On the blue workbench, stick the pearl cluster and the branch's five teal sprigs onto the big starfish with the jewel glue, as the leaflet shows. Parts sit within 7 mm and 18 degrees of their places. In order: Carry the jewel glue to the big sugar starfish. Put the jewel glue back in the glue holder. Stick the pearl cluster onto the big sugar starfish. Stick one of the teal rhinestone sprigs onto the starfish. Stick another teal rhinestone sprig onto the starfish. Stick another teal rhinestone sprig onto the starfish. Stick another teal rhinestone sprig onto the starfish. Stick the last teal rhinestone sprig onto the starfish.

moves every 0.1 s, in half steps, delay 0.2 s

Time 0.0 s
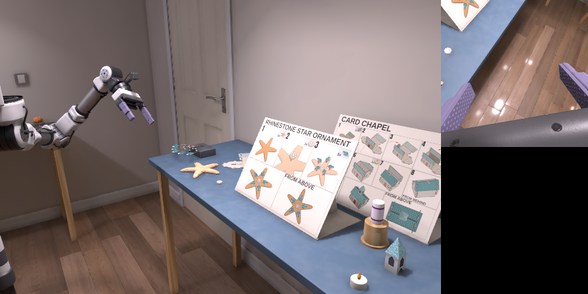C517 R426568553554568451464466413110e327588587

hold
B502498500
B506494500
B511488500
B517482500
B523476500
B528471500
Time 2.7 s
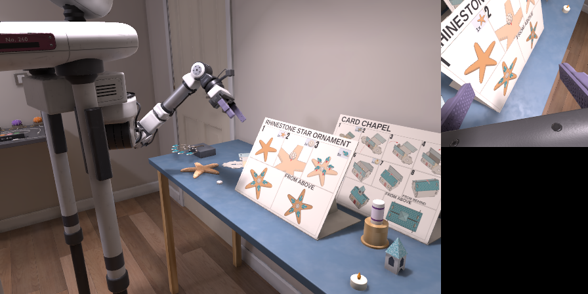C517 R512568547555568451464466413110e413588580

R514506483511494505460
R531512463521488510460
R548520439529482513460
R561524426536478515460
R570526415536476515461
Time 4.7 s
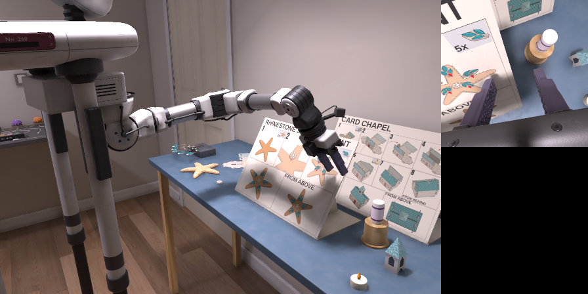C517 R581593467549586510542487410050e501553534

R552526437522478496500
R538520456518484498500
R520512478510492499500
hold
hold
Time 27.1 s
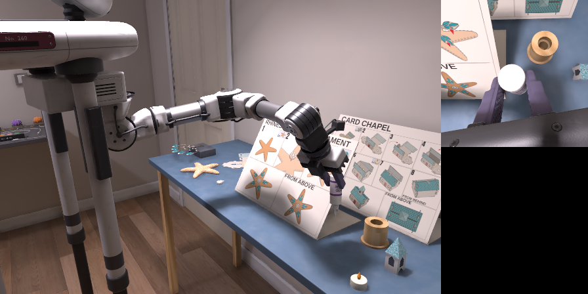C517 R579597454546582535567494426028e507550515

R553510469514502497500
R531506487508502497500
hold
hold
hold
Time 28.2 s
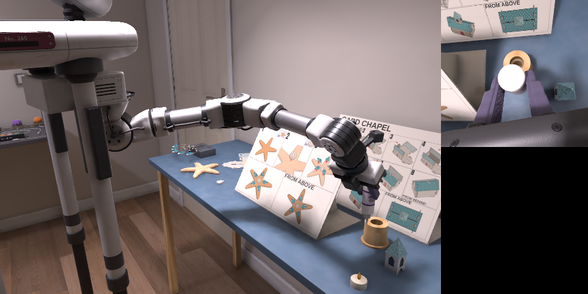C517 R593598451547578541566500425028e510551498

R537536531
R517544512
R504546504502500500500
R502542502
R500540500
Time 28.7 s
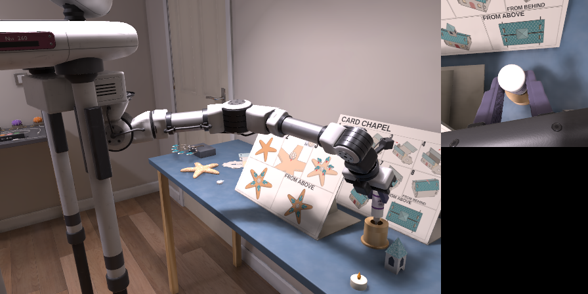C517 R601608458547578541566500425028e510557498

R500536498500500500516
R500520498
R500506500
hold
hold
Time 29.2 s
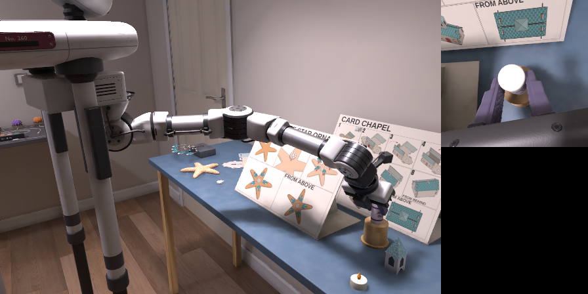C517 R601615458547578542566500425042e511560497

hold
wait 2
R487480489
R474458476
R463436465
R453432468496500500500
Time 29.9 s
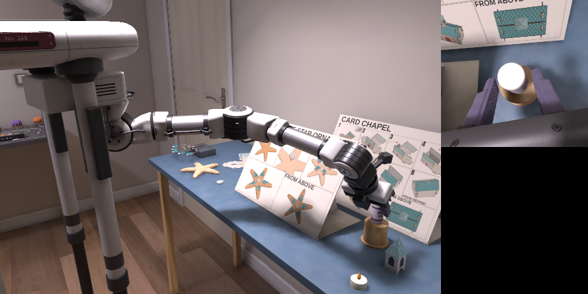C517 R598611456547578542566500425044e510558498

R434456500482504502500
R415484540468510503496
R406502571460512504500
R405510581462510504500e440534676
R408516589468508503500
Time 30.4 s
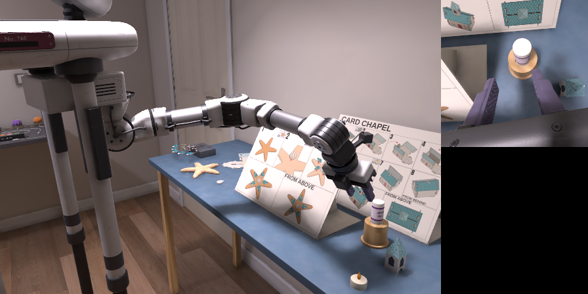C517 R582601457549583527562489422044e506553523

R411518595476506502500
R415520600482504502500
R417522602488502501500
R417524604494500503500
R418524608498498504500
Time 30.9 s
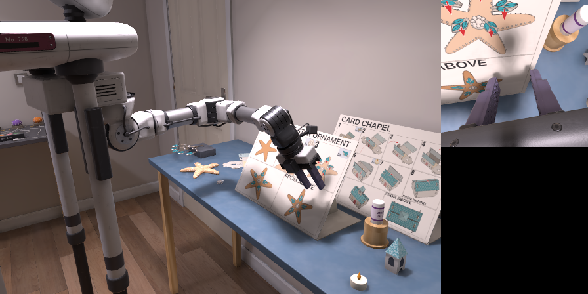C517 R559605481550587504557471423040e483563559

R420526608500498504500
R420526610505496506500
R420524612507494507500
R420524612507494509500
R420524612509494509500
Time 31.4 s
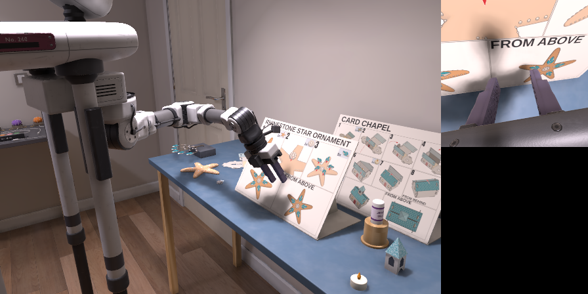C517 R537611508547588505559473424040e453567578

R420524612509494509500
R420524612509492511500
R420524612509492513500
R420524610511492511500
R420526608513492511500
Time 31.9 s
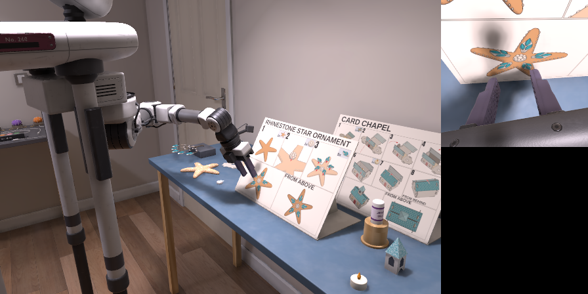C517 R516617537539591514566483427040e419566584

R421528602515490509500
R424530594516490504500
R437528572516492502500
R451522551514494501500e446494481
R472512527e471494489
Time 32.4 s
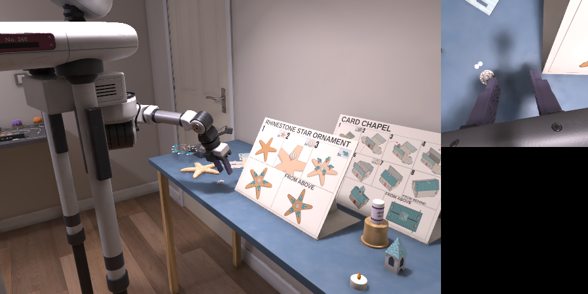C517 R495625564532591528572496431040e392565580

Re488494497
hold
hold
R500498500
hold
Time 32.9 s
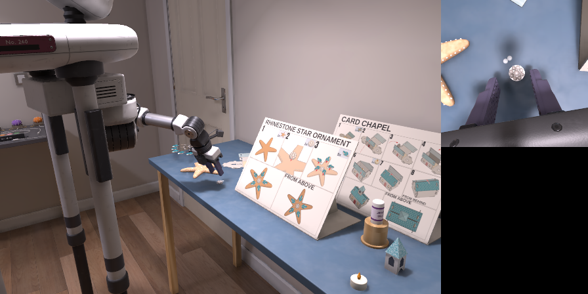C517 R490627568531589533573500432040e388563578

R502510504
R511524511
R513536513
R511542509
R504540504
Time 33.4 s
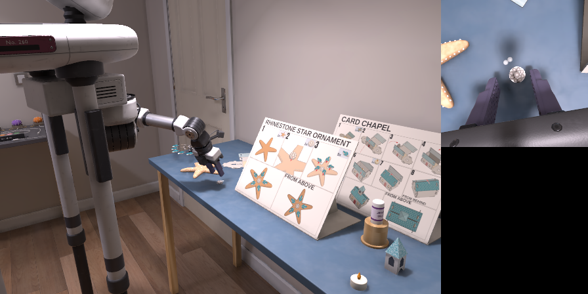C517 R492630570531589533573500432040e389566579

R500532500
R500520500
hold
hold
R500500500500500500460
